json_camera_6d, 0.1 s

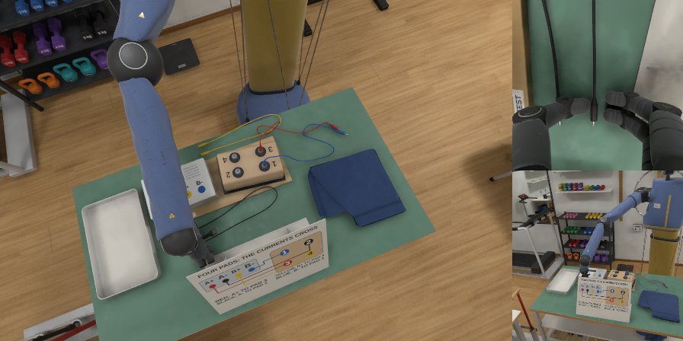R -201 280 1014, 4 29 96, 43 86 -28, 20, tips 0 -23 159, 15 20 160, -15 20 160. Base. Camera 1047, -3 -30 -95
{"arm": {"position": [-0.201, 0.280, 1.014], "rotation": [0.903, -0.418, 0.095, 0.428, 0.860, -0.279], "gripper": 0.020, "thumb": [0.000, -0.023, 0.159], "index": [0.015, 0.020, 0.160], "middle": [-0.015, 0.020, 0.160]}, "base": [0.000, 0.000, 0.000]}

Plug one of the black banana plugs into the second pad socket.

{"arm": {"position": [-0.202, 0.280, 1.018], "rotation": [0.904, -0.417, 0.094, 0.426, 0.862, -0.276], "gripper": 0.024, "thumb": [0.000, -0.024, 0.160], "index": [0.015, 0.022, 0.161], "middle": [-0.015, 0.022, 0.162]}, "base": [0.000, 0.000, 0.000]}
